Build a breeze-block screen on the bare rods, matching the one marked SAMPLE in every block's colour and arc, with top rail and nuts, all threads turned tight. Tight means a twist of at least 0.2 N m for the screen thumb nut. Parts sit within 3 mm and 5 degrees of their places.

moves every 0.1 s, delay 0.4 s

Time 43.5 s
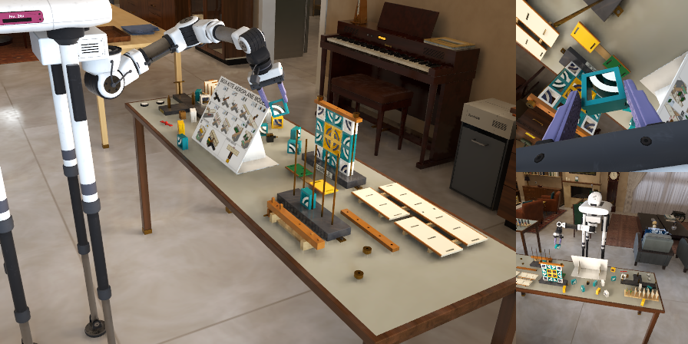C525 R519638670537592515409533524053e445590730

R524499459509520503500
R519499470507515502500
R515500477506512502500
R513502480505510501500
R512503480505510501500
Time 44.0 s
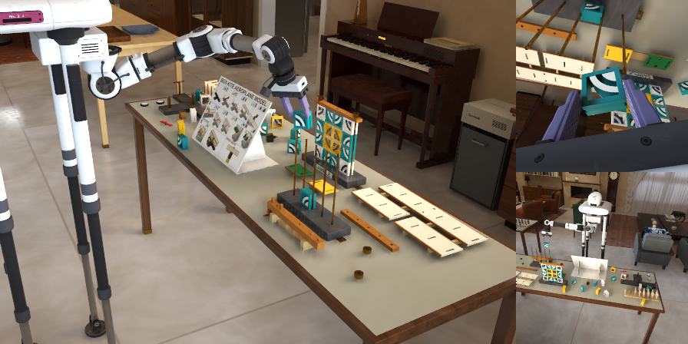C525 R535638642536591518428515568053e456593697

R512504480505510502500
R511506481504509502500
R509511485503507501500
R506514491502505500500
R503510496
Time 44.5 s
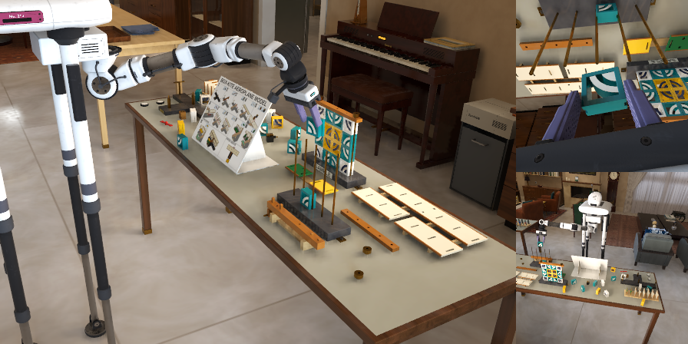C525 R542639630537591520444504583053e457597679

hold
hold
hold
hold
R500502501
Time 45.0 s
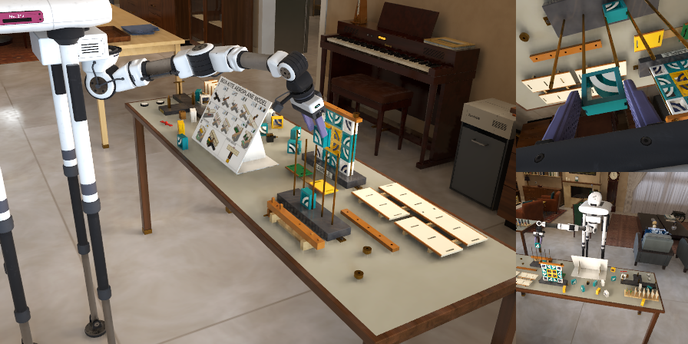C525 R545644625537590521452500588053e457600672

R501504501
R501504501
R500503500
R500504500
R500505500
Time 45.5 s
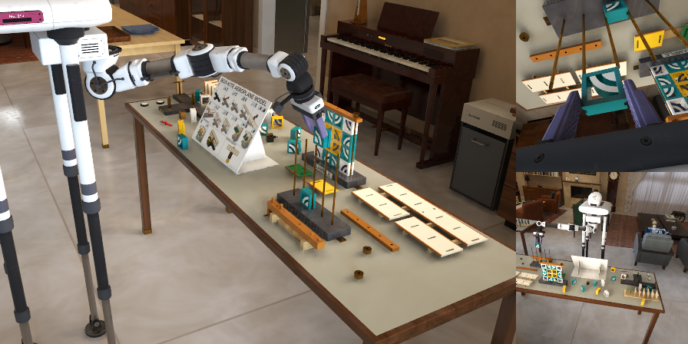C525 R545645625537590520452500588053e457601673

R500506500
R500505499
R500503500
hold
hold
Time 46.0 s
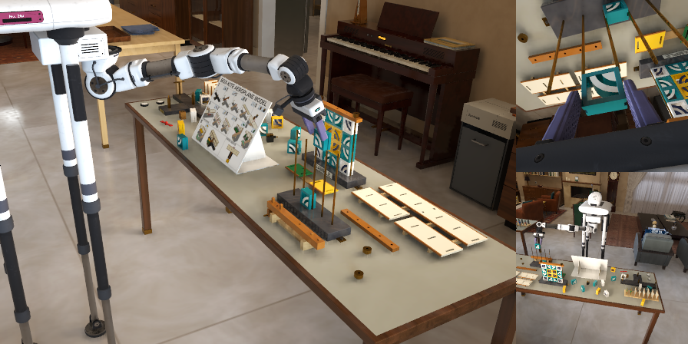C525 R546647625537590520452500588053e457601674

hold
R500507500
R500515499
R500521500
R500522500
